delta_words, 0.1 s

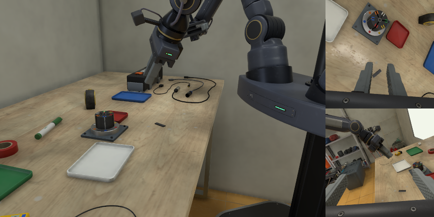R 96 38 997, -30 7 -95, -90 30 31, 110. L -35 139 663, -39 86 32, -15 -41 90, 23. Camera 319, 0 33 94, 100 -1 0

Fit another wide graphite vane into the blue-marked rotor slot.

R right 0 tipaway 0 L right 2 tipaway 0
